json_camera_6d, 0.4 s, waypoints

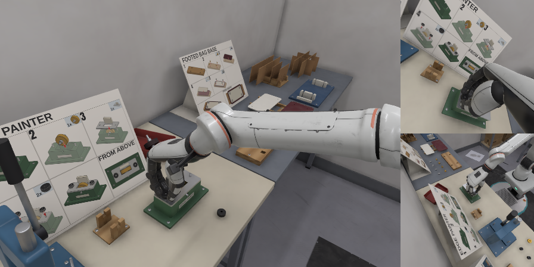R -92 156 779, -8 84 54, -73 -42 54, 15, tips 20 47 177, 34 83 178, 9 84 178, -15 61 79, -31 59 72. Camera 643, 8 -84 -54
{"arm": {"position": [-0.092, 0.156, 0.779], "rotation": [-0.678, 0.350, -0.646, -0.730, -0.417, 0.541], "gripper": 0.015, "thumb": [0.020, 0.047, 0.177], "index": [0.034, 0.083, 0.178], "middle": [0.009, 0.084, 0.178], "ring": [-0.015, 0.061, 0.079], "little": [-0.031, 0.059, 0.072]}}

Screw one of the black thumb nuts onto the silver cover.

{"arm": {"position": [-0.092, 0.155, 0.779], "rotation": [-0.677, 0.353, -0.646, -0.732, -0.415, 0.540], "gripper": 0.017, "thumb": [0.021, 0.046, 0.177], "index": [0.034, 0.084, 0.178], "middle": [0.009, 0.086, 0.178], "ring": [-0.015, 0.062, 0.079], "little": [-0.031, 0.059, 0.072]}}
